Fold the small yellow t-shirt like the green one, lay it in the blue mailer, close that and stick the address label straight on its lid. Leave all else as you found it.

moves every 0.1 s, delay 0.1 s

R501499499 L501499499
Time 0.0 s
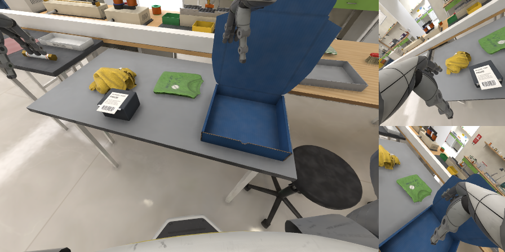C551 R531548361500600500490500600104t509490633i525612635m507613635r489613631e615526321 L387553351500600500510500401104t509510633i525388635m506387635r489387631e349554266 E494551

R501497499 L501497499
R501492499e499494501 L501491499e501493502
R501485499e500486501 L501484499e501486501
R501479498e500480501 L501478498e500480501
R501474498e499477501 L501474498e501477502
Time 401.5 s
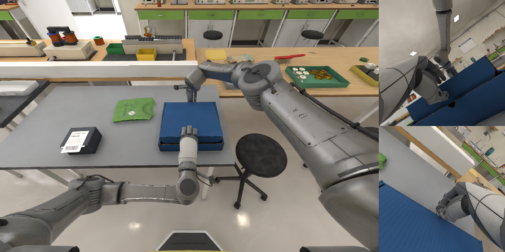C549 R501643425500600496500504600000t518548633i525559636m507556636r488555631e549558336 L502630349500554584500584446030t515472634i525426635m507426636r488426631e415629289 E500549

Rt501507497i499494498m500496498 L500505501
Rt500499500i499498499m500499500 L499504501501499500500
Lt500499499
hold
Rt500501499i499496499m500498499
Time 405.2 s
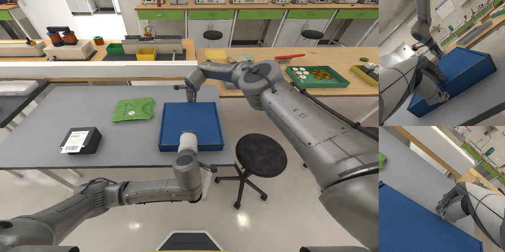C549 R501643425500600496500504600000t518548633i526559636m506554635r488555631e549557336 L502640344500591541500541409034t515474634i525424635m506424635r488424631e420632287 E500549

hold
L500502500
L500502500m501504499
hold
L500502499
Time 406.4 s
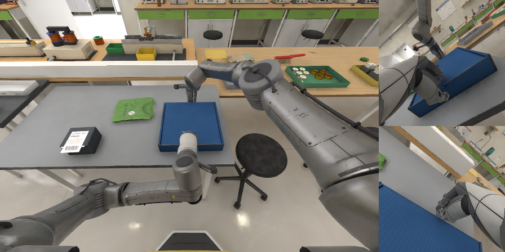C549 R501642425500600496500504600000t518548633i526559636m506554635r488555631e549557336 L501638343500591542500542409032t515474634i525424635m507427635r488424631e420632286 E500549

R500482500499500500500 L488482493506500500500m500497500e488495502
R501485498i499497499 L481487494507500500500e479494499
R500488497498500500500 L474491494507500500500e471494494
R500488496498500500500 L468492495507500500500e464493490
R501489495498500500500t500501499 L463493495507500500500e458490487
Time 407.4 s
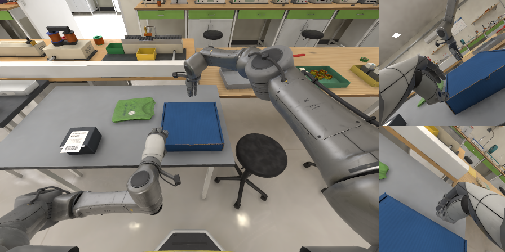C549 R501629424500600491500509600000t518547633i525558635m506554635r488555631e551549337 L471626339500577563500563423034t515474634i525424635m507424635r488424631e387622275 E500549

R501495494498500500500 L465500495507500500500e462475477
R501494495498500500500 L465500494507500500500e465474477
R501494495497500500500 L466500494507500500500e468472478
R502495495 L466501494507500500500e472471479
R502496495498500500500 L466501494507500500500e474470479
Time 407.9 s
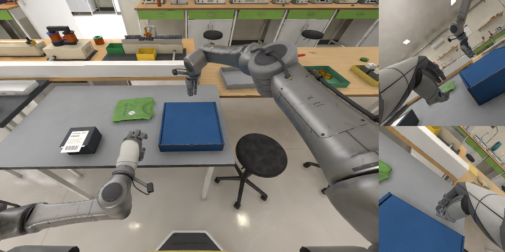C549 R501626422500599486500514599000t518548633i525559636m506554635r488555631e552547337 L451626337500569573500573431034t515474634i525424635m507424635r488424631e366608262 E500549

R502495494497500500500 L466501494507499500500e477471481
R501495494 L465500494506499500500e480470483
R501496495498500500500 L466500494506500501500e482470484
R502496494497500500500 L466500493507500501500e485471486
R502496494 L466501493507500500500e488473488
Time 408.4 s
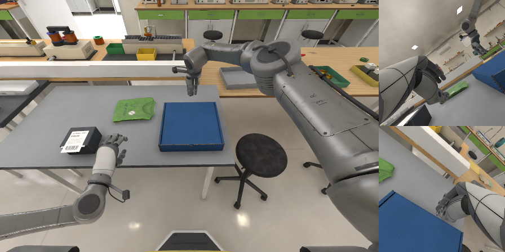C549 R502625420500598482500518598000t518548633i525559636m506554635r488555631e553545337 L432626334500559581500581441034t515474634i525424635m507424635r488424631e354591251 E500549

R502496494498500501500 L466501493507500500500e490475489
R501497494497500501500 L466500493507499500500e491477490
R501497494497500500500 L466500492507499500500e493480491
R501497493498500500500 L466500492506498501500e495483492
R501497493498500500500 L466501490506498501500e496485493
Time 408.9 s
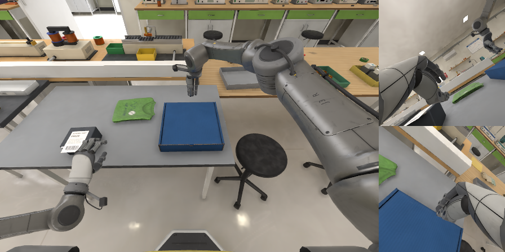C549 R502623417500597477500523597000t518548633i525559636m506554635r488555631e554545337 L412627331500548588500588452034t515474634i525424635m507424635r488424631e348577244 E500549

R501497494497500500500 L467501489506498500500
R501497493497500500500 L467502489506497500500
R501497493497500500500 L467503489506497501500
R501498493497500500500 L467504489506497501500
R501499493497500500500 L468504492506497500500
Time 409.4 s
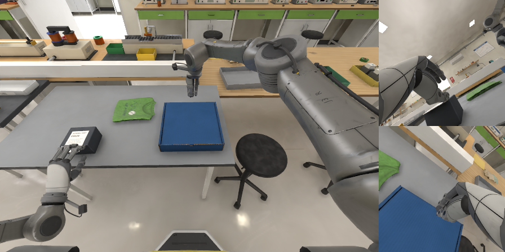C549 R502622414500596473500527596000t518548633i525559636m506554635r488555631e555544337 L393627326497538593501593462034t515474634i525424635m507424635r488424631e346570239 E500549

R502498494498500500500 L471505495506497500500
R502498495498500500500 L475506498505498501500
R501499496 L481507500504498501500
R501499496 L487507500504499500500
R501499497 L494504500
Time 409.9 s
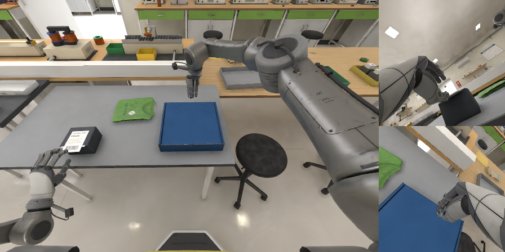C549 R502622411500595469500531595000t518548633i525559636m506554635r488555631e556543337 L378631324494528596502596472034t515474634i525424635m507424635r488424631e346571238 E500549

hold
hold
hold
hold
hold
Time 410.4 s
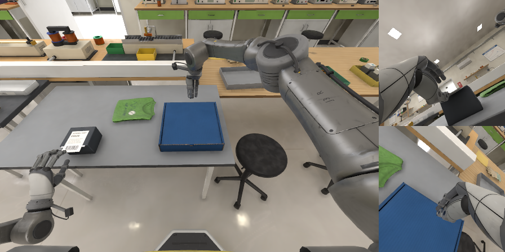C549 R502622411500595469500531595000t518548633i525559636m506554635r488555631e556543337 L376632324494526596502596474034t515474634i525424635m507424635r488424631e347572237 E500549

R502499499
hold
hold
R501499499
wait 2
L500502500501499501500t500497500i500503500m500503500r500503500
L499505500502499501500t500495499m500501500
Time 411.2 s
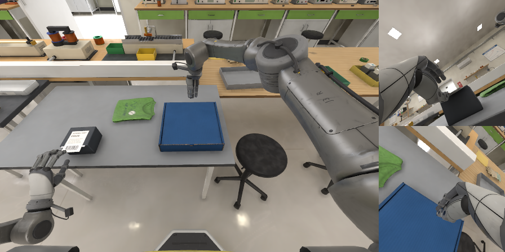C549 R502622411500595469500531595000t518548633i525559636m506554635r488555631e556543337 L376632324494526596502596474034t515474634i525424635m507424635r488424631e347572237 E500549

L499507502503499500500t500498500i500501500r500501500
L499508504504500500500t500498500i500503500m500503500r500502500
L499507507504500501500t500498500m500501500r500502500
L499505509503499501500t501492498i499505499m500502499
L500502511503499500500t500499500i500501500m500502500e504510510
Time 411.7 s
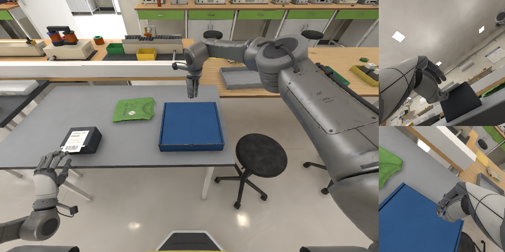C549 R502622411500595469500531595000t518548633i525559636m506554635r488555631e556543337 L375636327492520598501598480026t515470634i525429636m507427635r488427631e348580239 E500549

L500501512503500500500t500498500i500502500m500501500r500503500
L500501512t500496499i500503499m500502500
L500500510t500500501i500501500m500501500r500502500
R501499498 L500498507t499500500i500501500m500500501
L500498505t500497499i500502500m500501500
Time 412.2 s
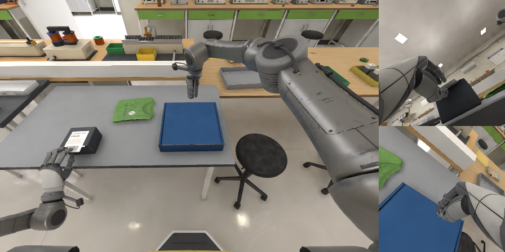C549 R502623411500595469500531595000t518548633i525559636m506554635r488555631e556544337 L374637333492517598501599483018t516465633i525433635m507429635r488431631e350584242 E500549

Lt500501500i500499500m500502500
L501499500
hold
hold
hold
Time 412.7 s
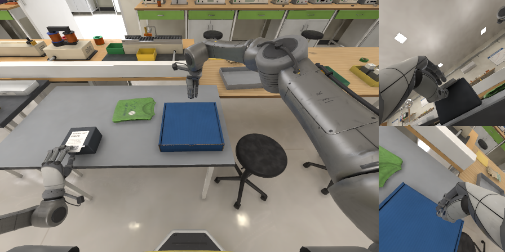C549 R502623411500595469500531595000t518548633i525559636m506554635r488555631e556544337 L374637335492517598501599483020t516467634i525431635m506431635r488431631e350584243 E500549

hold
L502499499
hold
Li500501500
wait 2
L501498500t500498500i500502500m500503500r500503500
L501498501t501496500i500504500m500505500r500504500
Lr500504500
